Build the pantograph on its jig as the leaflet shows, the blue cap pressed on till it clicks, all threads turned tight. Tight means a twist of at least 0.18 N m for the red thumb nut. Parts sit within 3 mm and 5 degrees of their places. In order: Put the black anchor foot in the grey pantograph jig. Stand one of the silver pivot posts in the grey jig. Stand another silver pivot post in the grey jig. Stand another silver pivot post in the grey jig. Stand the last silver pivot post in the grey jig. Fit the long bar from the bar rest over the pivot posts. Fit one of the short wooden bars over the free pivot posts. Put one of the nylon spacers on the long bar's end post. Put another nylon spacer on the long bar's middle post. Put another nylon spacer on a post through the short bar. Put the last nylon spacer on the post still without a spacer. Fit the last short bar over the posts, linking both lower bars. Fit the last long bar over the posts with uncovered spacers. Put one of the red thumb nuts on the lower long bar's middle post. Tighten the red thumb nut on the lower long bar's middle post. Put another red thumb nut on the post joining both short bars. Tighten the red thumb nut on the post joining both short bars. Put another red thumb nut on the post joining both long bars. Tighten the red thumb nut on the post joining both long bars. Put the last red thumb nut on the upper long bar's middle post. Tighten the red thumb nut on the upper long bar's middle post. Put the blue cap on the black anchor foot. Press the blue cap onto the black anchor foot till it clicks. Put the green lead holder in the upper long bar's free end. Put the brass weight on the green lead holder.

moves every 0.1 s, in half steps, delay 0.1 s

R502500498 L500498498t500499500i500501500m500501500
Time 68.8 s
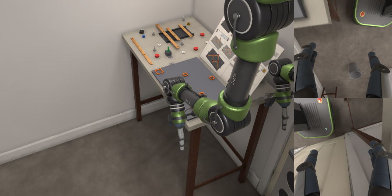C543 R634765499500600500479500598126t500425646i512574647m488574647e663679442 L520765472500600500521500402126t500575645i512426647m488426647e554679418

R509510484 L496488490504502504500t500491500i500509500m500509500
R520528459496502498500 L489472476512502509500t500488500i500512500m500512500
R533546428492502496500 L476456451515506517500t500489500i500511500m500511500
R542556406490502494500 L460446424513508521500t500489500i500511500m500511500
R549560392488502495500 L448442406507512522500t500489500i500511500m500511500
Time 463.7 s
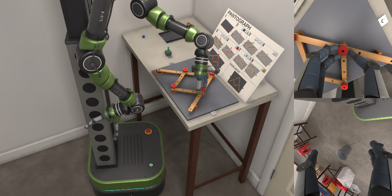C543 R430786497449585485585552500126t500425646i512574647m488574647e436672493 L552752534511599504448509415016t500520646i512481647m488492647e489674595

L504498504512628505500t500491497i500507498m500504498
L504498502514628507500t500489496i500510497m500506497
L504498500514628505500t500491497
L504496498514628505500t500491497i500510497
L504496498514628505500
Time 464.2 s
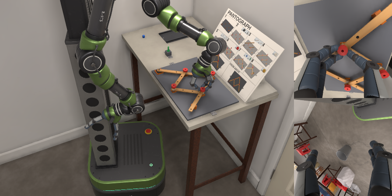C543 R430786497449584485585552500126t500425646i512574647m488574647e436672493 L553752535510599503401511488011t500517644i512482647m488494646e500667585

L502496496514628505500
L502496496514628503500
L500496496514628503500
L498496494514628503500
L498496494514628503500
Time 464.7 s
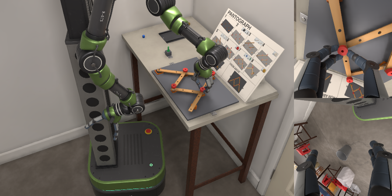C543 R430786497448584485585552500126t500425646i512574647m488574647e436672493 L554752534510600502435504576011t500516645i512482646m488494646e503660575

L496496494514628501500
L496498494514628501500
L494498496514630501500
L496498496514630501500
L496498496512630501500
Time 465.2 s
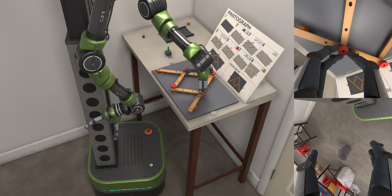C543 R430786497449584485585552500126t500425646i512574647m488574647e435672493 L554752533509600503527495596011t500518645i512483646m488495645e493666577

L494498498512628501500
L494498498512628501500i500508498m500502499
L494498500512630501500
L494498500510630502500
L494498502510628502500
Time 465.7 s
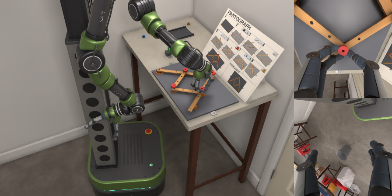C543 R430786497449584485585552500126t500425646i512574647m488574647e436672493 L553752532508600504595491529011t500518645i512483646m488495645e481675591

L496498502508620500500
L496498504508610500500
L498496504506590500500
L500496502502556500500
hold
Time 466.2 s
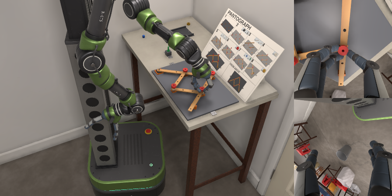C543 R430786497449584485585552500126t500425646i512574647m488574647e436672493 L552752533509599505580495441011t500517645i512482647m488495645e475678602

hold
hold
Lt500490496i500510496
hold
L500498500t500491497i500509497m500502500
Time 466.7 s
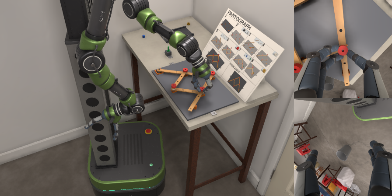C543 R430786497449584485585552500126t500425646i512574647m488574647e436672493 L552752533509599504577495436011t500517645i512482646m488495645e474678602

Lt500497499i500504499m500501500
L500498500500498498500t500501500i500499500m500499500
L500498500498486498500t500502500i500498500m500498500
L500496500496470498500t500503500i500497500m500497500
L500498500494442498500t500504500i500496500m500496500
L500498500492416498500t500507500i500495500m500485501
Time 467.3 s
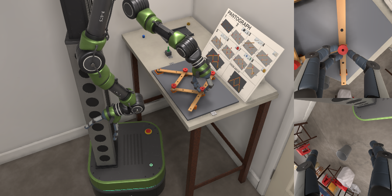C543 R430786497449584485585552500126t500425646i512574647m488574647e436672493 L552752532510599503586493450017t500520645i512479647m488492645e475678601

L502498500490396496500t500504500i500498500
L504498500490384494500m500488501
L506498500488378495500
L506498500488374495500
L504498502488374495500
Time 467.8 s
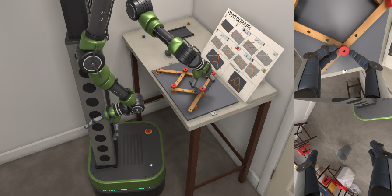C543 R430786497449585485585552500126t500425646i512574647m488574647e436672493 L553752532509600503593490535029t500524645i512476647m488478646e481675591

L504496502490374494500m500499500
L502498504490374496500
L502498506488374497500
L500498508488376497500
L500498508488376497500
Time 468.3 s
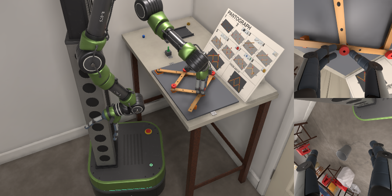C543 R430786497449585485585552500126t500425646i512574647m488574647e436672493 L554752533510599503532494594030t500524645i512476647m488477646e491668579

L498496506488376497500
L498496506488374497500
L498498506488374497500
L496498506488374497500
L496498506488376497500
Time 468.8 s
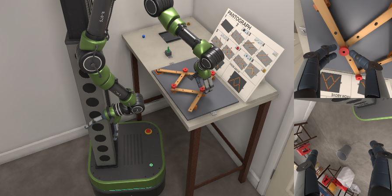C543 R430786497449584485585552500126t500425646i512574647m488574647e436672493 L553752534511599503433505574030t500524645i512477647m488477646e503660575

L494498506488376497500
L494500504486376497500
L492500504486374497500
L494498502486374497500
L494498500486376497500
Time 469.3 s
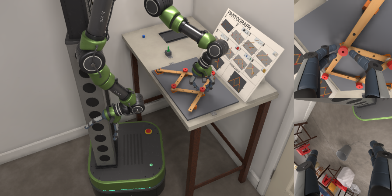C543 R430786497449584485585552500126t500425646i512574647m488574647e436672493 L553752534511599504402511486030t500524645i512477647m488477646e500667585

L492500500486376497500
L492500500486376497500
L494500500488374497500
L496498498488374495500
L496498498488376495500t500496500i500506500m500505500
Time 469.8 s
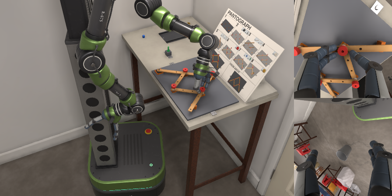C543 R430786497449584485585552500126t500425646i512574647m488574647e436672493 L552752534509599504457508410030t500524645i512477647m488477646e487675597

L496500496486376493500
L496500496488398495500t500496500
L498498498492440496500t500496500i500506499m500505500
L500498498496476498500t500496500i500506499m500505500
L500502500t500496500i500501499
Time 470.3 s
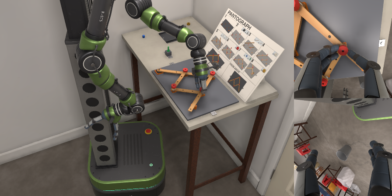C543 R430786497449585485585552500126t500425646i512574647m488574647e436672493 L552752533509599504520502402019t500519645i512482647m488483646e478677602

L500504502502522500500t500501500m500505500
L498504504508566502500m500505500
L500502506510604504500i500501500m500505500
L500500504512624505500i500500501m500505500
L502498504512628505500t500497499i500502499m500501499
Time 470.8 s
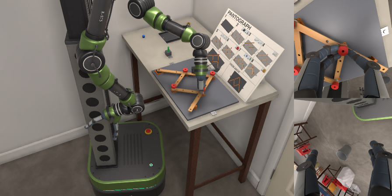C543 R430786497449585485585552500126t500425646i512574647m488574647e436672493 L552752534510599504470507405018t500520645i512481647m488490647e484676599

L502500504512628505500t500493498i500506498m500502499
L504500504512628505500t500489497i500509497m500505497
L504498504514630505500
L504498502514630505500t500491497i500509497m500506497
L504498500514630505500m500505498
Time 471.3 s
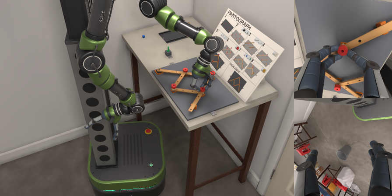C543 R430786497449585485585552500126t500425646i512574647m488574647e436672493 L552752534511599503404511475012t500516644i512482646m488492645e498668587

L504496500514630505500
L504496498514630505500
L504496498516630505500
L502496496516630503500
L502496496514630503500
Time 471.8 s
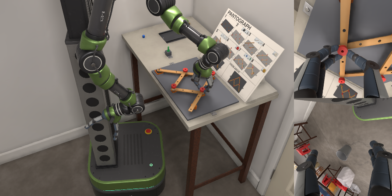C543 R430786497449584485585552500126t500425646i512574647m488574647e436672493 L554752534509600503427505568012t500516644i512482646m488492645e504660575

L500496494514630503500
L498498494514630503500
L498498494514630501500
L496498494514630501500
L496498496514630501500
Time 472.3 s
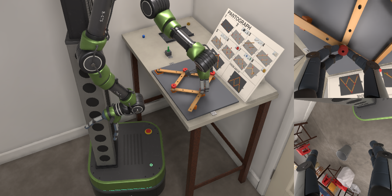C543 R430786497449584485585552500126t500425646i512574647m488574647e436672493 L554752533509600503517496598012t500518645i512483646m488493645e495665576

L496498496512630501500
L494498496512630501500t500490496i500506499m500503499
L494498498512632501500
L494498500512632499500
L494498500512632499500
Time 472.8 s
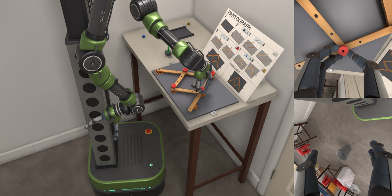C543 R430786497449584485585552500126t500425646i512574647m488574647e436672493 L553752532508600504592491538012t500517645i512483646m488493645e482674589

L494498500510630502500i500508498
L496498502510624502500
L496498502508614502500
L498498504506602500500
L498498502504572500500
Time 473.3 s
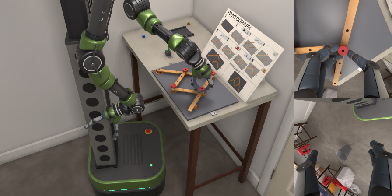C543 R430786497449584485585552500126t500425646i512574647m488574647e436672493 L552752532508600505590495456012t500517645i512483646m488494645e476677599

hold
Lt500492498i500507498m500501500
Lt500493498i500506498m500499500
hold
L500498500t500495498i500505499m500501500
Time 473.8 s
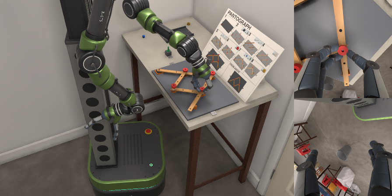C543 R430786497449585485585552500126t500425646i512574647m488574647e436672493 L552752533510599504577495436012t500517645i512482647m488492645e475678602

Lt500498499i500502499m500501500
L500498500498498498500t500501500i500499500m500501500
L500498500498484498500t500502500i500499500m500499500
L500496500496468498500t500504500i500497500m500497500
L500498500494440498500t500505500i500496500m500495500
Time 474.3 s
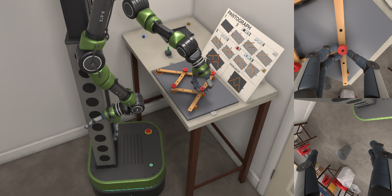C543 R430786497449584485585552500126t500425646i512574647m488574647e436672493 L552752532510599504580494440015t500518645i512480647m488492646e474678602

L502498500492416496500t500506500i500495499m500486500
L504498500490396496500t500503501i500498500m500488501
L504498500488382495500m500490501
L504498500488374495500
L504498500488372495500i500501500
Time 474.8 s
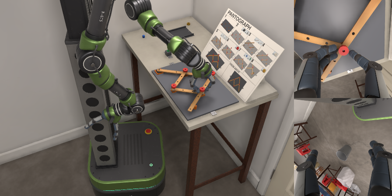C543 R430786497449585485585552500126t500425646i512574647m488574647e436672493 L553752532509600503598490518029t500524646i512476647m488478646e479676593

L506496502488372495500
L504498504488372495500m500499500
L502498504488372497500
L500498506488370497500
L500498506488370497500
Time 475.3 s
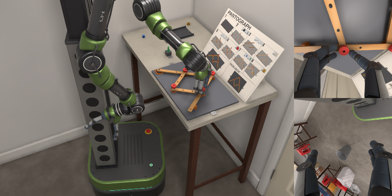C543 R430786497449585485585552500126t500425646i512574647m488574647e436672493 L554752533510599502538494592029t500524646i512477647m488477646e491668579

L500498508488372497500
L500498506488372497500
L498498508488372497500
L496498506488372497500
L496498506488372497500
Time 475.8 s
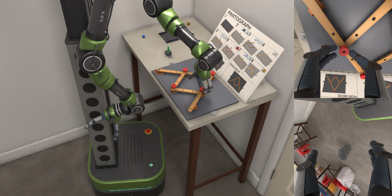C543 R430786497449584485585552500126t500425646i512574647m488574647e436672493 L554752534511599503443504582029t500524646i512477647m488477646e502660574

L496498506486372497500
L494498504486372497500
L492498504486372497500
L492498502486372497500
L492498502486372497500
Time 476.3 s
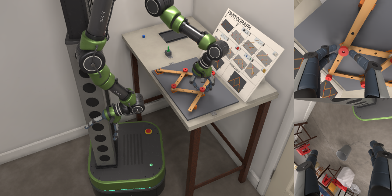C543 R430786497449584485585552500126t500425646i512574647m488574647e436672493 L553752534511599504401510506029t500524646i512477647m488477646e502664581

L494500500486372497500
L494500500486372497500
L494500500486372495500
L494498498486372495500
L502496494486372493500
